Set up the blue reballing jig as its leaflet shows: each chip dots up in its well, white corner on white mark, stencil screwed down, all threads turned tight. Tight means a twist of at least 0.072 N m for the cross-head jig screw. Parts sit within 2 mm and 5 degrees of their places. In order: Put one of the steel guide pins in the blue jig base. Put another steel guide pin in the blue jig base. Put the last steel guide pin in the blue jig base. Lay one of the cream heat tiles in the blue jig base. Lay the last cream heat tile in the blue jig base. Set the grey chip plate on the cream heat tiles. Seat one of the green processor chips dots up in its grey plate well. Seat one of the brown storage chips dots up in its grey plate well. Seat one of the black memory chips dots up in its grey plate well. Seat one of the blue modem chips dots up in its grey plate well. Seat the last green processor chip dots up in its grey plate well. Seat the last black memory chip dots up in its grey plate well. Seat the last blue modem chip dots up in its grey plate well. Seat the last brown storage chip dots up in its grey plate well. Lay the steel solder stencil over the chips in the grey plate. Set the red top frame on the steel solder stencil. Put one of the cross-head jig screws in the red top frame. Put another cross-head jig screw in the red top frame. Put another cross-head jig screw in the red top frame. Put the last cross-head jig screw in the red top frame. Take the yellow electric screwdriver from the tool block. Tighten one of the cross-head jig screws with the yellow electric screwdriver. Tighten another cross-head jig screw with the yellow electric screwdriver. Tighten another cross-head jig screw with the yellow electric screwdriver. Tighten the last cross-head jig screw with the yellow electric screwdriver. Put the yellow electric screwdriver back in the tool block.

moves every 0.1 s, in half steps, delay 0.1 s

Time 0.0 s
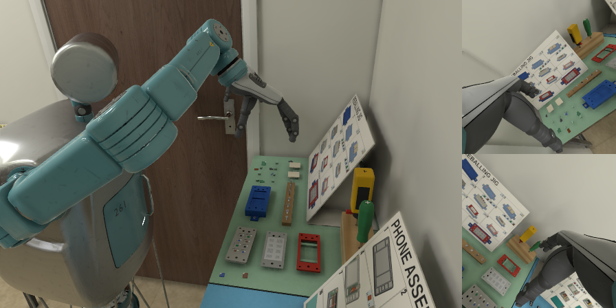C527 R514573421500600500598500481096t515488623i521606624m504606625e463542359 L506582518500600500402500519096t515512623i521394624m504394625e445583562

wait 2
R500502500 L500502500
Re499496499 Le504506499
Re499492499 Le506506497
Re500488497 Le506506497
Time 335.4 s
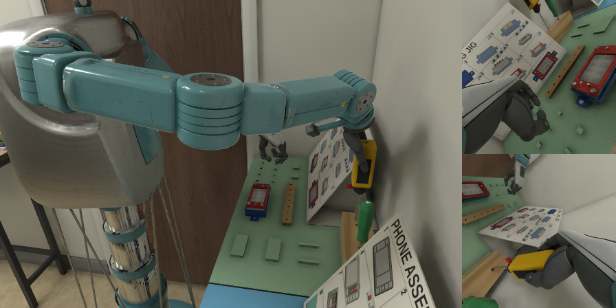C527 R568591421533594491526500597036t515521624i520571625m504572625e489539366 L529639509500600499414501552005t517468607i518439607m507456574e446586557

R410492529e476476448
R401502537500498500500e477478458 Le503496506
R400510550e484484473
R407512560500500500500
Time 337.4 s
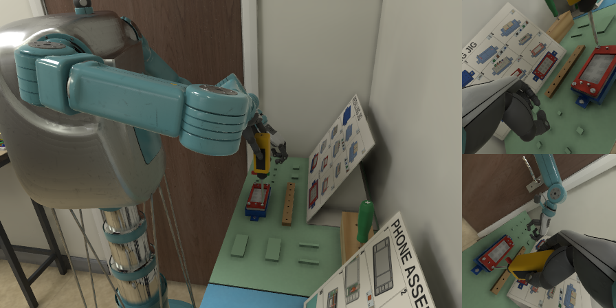C527 R514602460532594489526502597036t515521624i520571625m504572626e490544370 L529639509500600500414501552005t517468607i518439607m507456574e446585558

R499500501
R500504500
R500508500
R500508500
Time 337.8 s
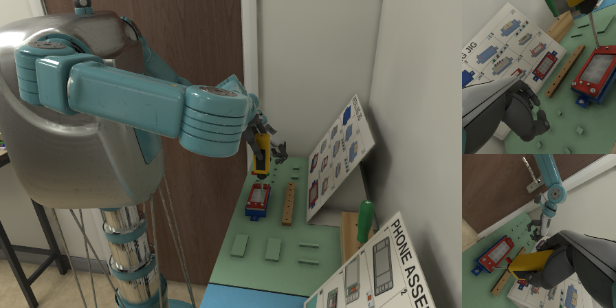C527 R514603460532594490526502597036t515521624i520571625m504572625e490544370 L529639509500600500414501552005t517468607i518439607m507456574e446585558

R500508500
R499512499
R499514499
hold
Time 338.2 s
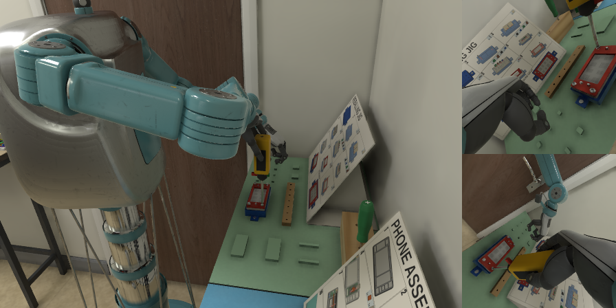C527 R514603460533594490526501597036t513521624i520571625m503572625e489545370 L529639509500600500414501552005t517468607i518439607m507456574e446585558

R500514497
hold
hold
hold
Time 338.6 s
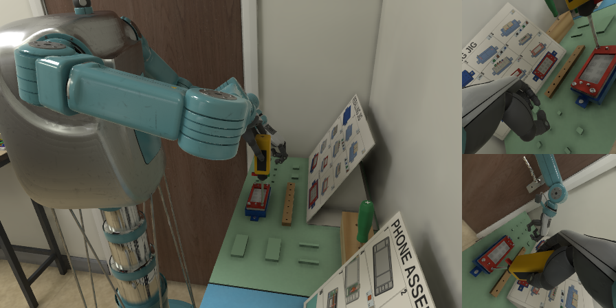C527 R515603460533594491525501597036t512520624i520571625m503572625e489545370 L529639509500600500414501552005t517468607i518439607m507456574e446585558

hold
hold
Rt506531491m501488496
hold
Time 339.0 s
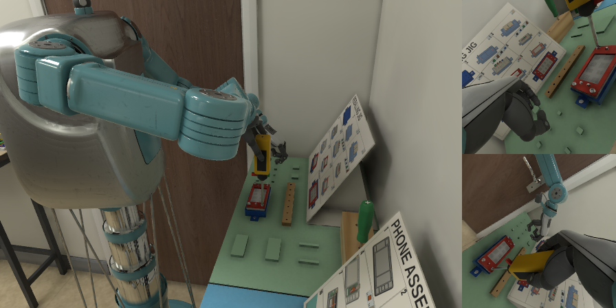C527 R515604460533594491525501597036t512520624i520571625m504572625e489545370 L529639509500600500414501552005t517468607i518439607m507456574e446585558

hold
hold
hold
hold
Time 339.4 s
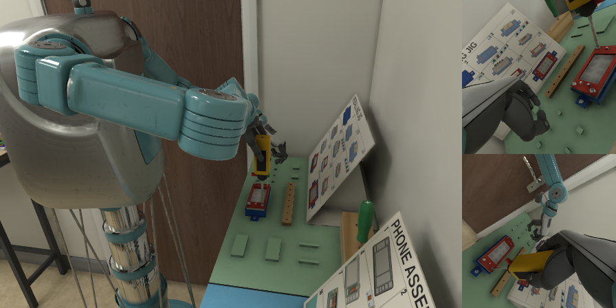C527 R515604460533594491525501597036t513520624i520571625m504572625e489545370 L529639509500600500414501552005t517468607i518439607m507456574e446585558

hold
hold
hold
hold
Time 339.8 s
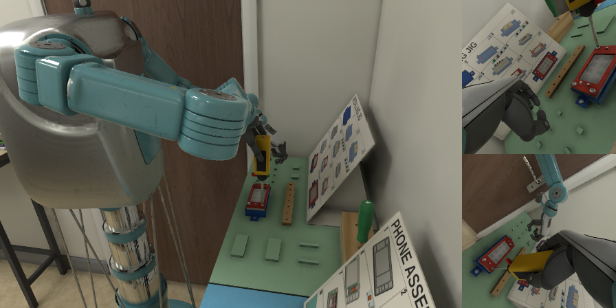C527 R515604460533594490525501597036t513520624i520571625m504572625e489545370 L529639509500600500414501552005t517468607i518439607m507456574e446585558

hold
Rt506531491
hold
hold
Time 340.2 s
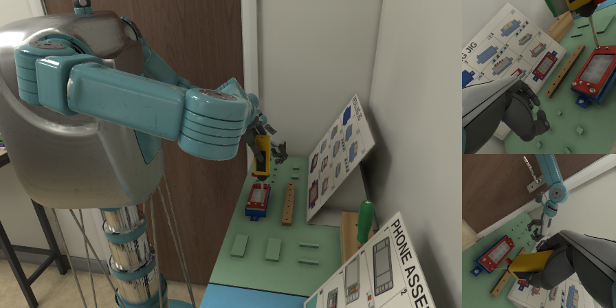C527 R515604460533594490526501597036t514520624i520571625m504572625e489545370 L529639509500600500414501552005t517468607i518439607m507456574e446585558

hold
hold
hold
hold
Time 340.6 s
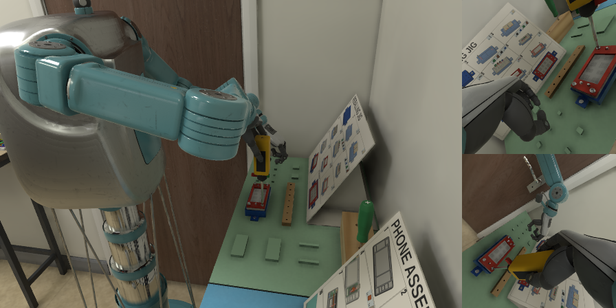C527 R514604460533594490526501597036t514520624i520571625m504572625e489545370 L529639509500600500414501552005t517468607i518439607m507456574e446585558

R500512497
hold
hold
hold
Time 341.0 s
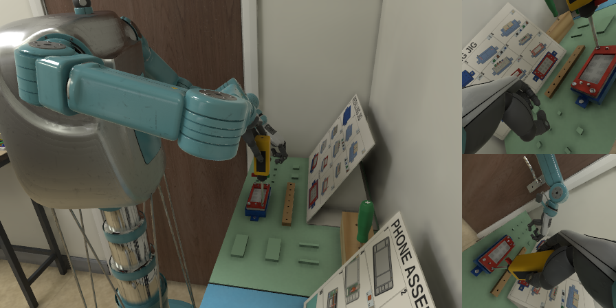C527 R515604460533594490525501597036t514520624i520571625m504572625e489545370 L529639509500600500414501552005t517468607i518439607m507456574e446585558

hold
hold
hold
R499510499
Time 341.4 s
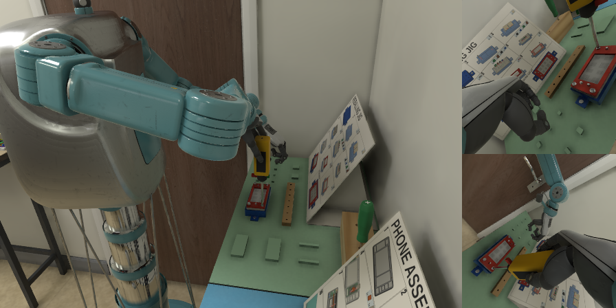C527 R515604460533594490525501597036t514520624i521571625m504572625e489546370 L529639509500600500414501552005t517468607i518439607m507456574e446585558

hold
hold
R500510497t508532490i500482495
R500510497
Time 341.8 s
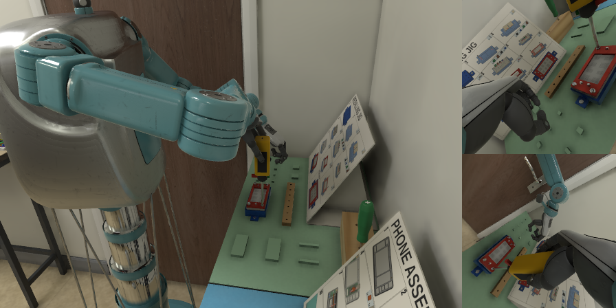C527 R514604460533594491525501597036t510519624i521569625m505571625e489546370 L529639509500600500414501552005t517468607i518439607m507456574e446585558

Rt513533490i499484496
hold
Rt517535490i498487496
R503510497
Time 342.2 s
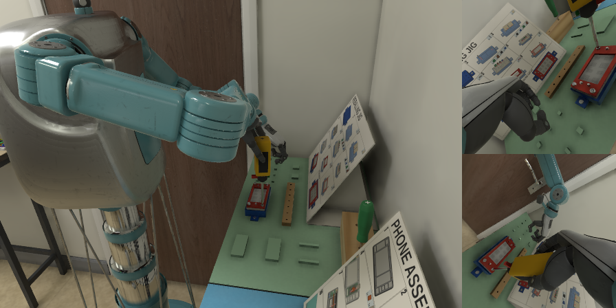C527 R514605460533594492523500597036t507518624i522567624m505571624e489546369 L529639509500600500414501552005t517468607i518439607m507456574e446585558

R503510497496506501500t518534490
hold
R501510496t519534490i499487497
hold
R501512496t520535489
hold
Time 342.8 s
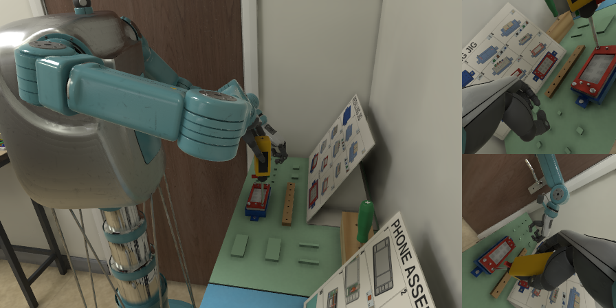C527 R514605460533594492523501597036t508518624i521567624m505571624e489546369 L529639509500600500414501552005t517468607i518439607m507456574e446585558

hold
Rt521535489m499489497
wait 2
R500506494499504501500
R500500494499498501500
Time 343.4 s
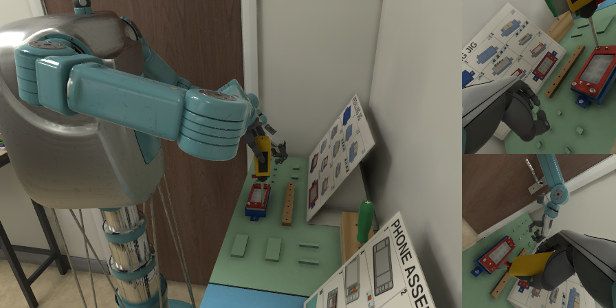C527 R514604460533594491523501597036t509518624i521567625m505571624e489546370 L529639509500600500414501552005t517468607i518439607m507456574e446585558

R500496494499492501500e501484496
R500494497499488501500e503478497
R500492497497486500500t518533489i498485495m499489497
R499490499499486499500t516532490
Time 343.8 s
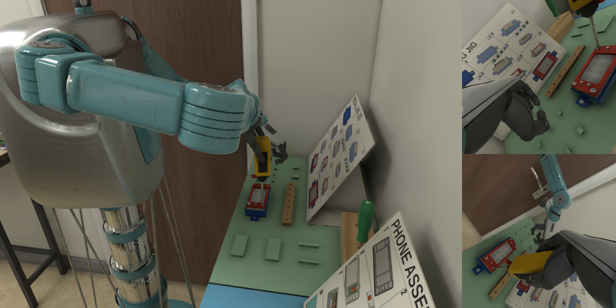C527 R514604460533594494512502599037t514519625i522569625m505572625e489542368 L529639509500600500414501552005t517468607i518439607m507456574e446585558

R499488499500490500500t514530490m499490497
R499486499500494500500t513531490
R499484501501496499500
R499484501t510532490i499482495
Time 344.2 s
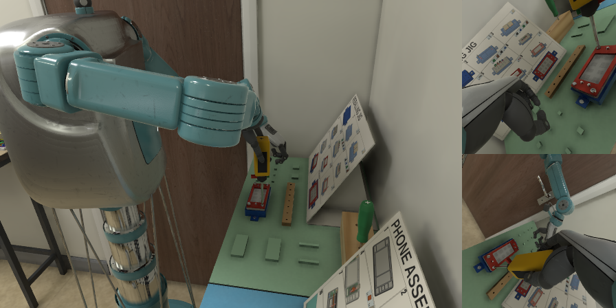C527 R514604459533594497503503600036t518520625i521571625m504572625e490540368 L529639509500600500414500552005t517468607i518439607m507456574e446585558

hold
R497484503t499530491i500481495m501490497
hold
R497486503500502500500
Rt500528492i498482495
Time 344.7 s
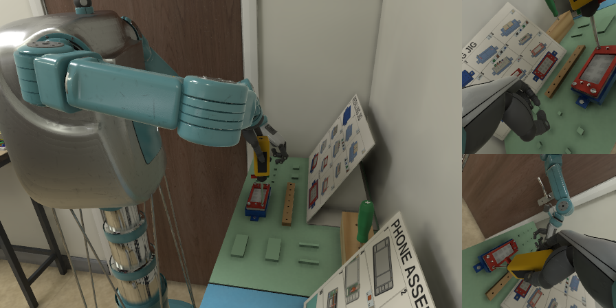C527 R514603459533594497502502600036t518520625i522571626m505572625e490539367 L529639509500600500414500552005t517468607i518439607m507456574e446585558

Rt501526492i498483495m500490497
hold
R500502497
R496500499500504500500t501531491i499480494m500489497
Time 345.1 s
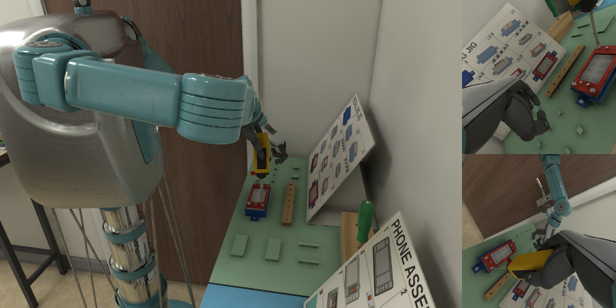C527 R514602460534594497503502600036t517520624i521571626m505572625e490539368 L529639509500600500414501552005t517468607i518439607m507456574e446585558

R480494503500514500500
R463490509499524501500t501531490
R455494512499530501500m500489496
R456500513500530500500
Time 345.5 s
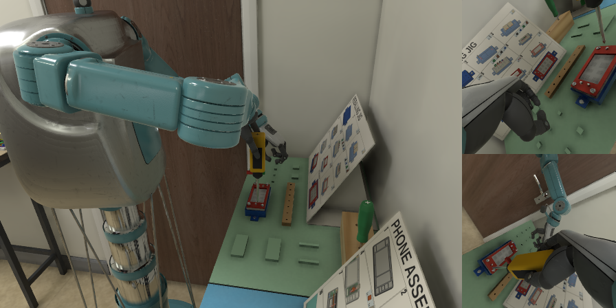C527 R510601460533594494512502599036t517520624i520571625m504571626e490541368 L529639509500600500414501552005t517468607i518439607m507456574e446585558

R473502507501520499500
R490500504
hold
hold
